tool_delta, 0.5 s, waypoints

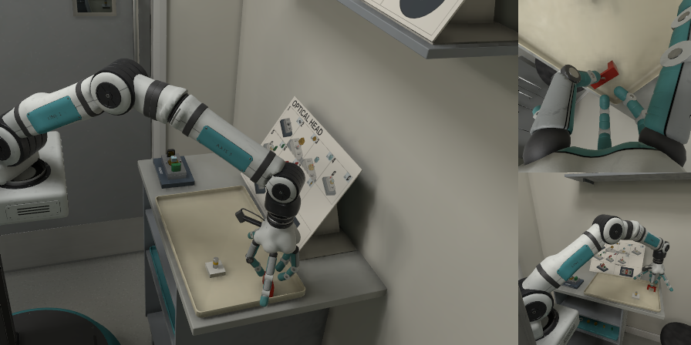R 116 894 986, -1 100 1, 99 1 13, 33, tips 0 -24 146, 113 -36 129, 14 20 147, -15 20 146, -111 -36 131. Base. Camera 1808, 5 53 84, 100 -10 0

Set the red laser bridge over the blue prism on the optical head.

R500499527500498501499t500500500i500500500m500500500r500499500l498499498 B500500500
